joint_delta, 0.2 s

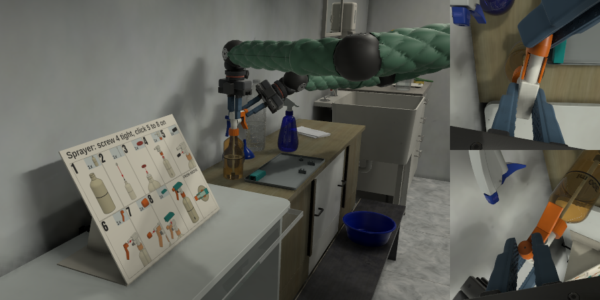R joints 69 9 -79 78 34 -40 -15, 953 281 233, 64 58 -50, -69 15 -71, 17. L joints 81 40 -83 71 -97 88 -71, 967 349 228, 0 0 -100, -98 19 0, 17. Torso joints 775. Base. Camera 279 1684 535, 46 -84 -28, -88 -48 0

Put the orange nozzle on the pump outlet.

R497507502506501507498483 L499499502503505501498483 B500500500
